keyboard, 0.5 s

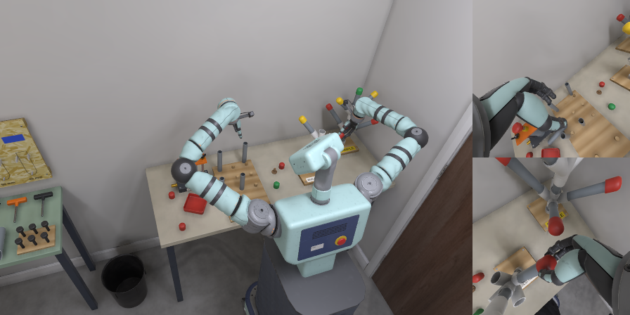R 566 1176 1312, -65 73 -23, 63 68 37, 23, tips 14 24 104, 22 59 105, 4 58 105. L 47 1014 1128, 31 94 -12, 20 -19 -96, 41, tips 13 -12 105, 20 -66 105, 5 -66 105. Base. Camera 1417, 2 72 69, 100 -3 0

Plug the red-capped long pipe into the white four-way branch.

R> x15 L> d99 f7 w69 k2 e2 l10
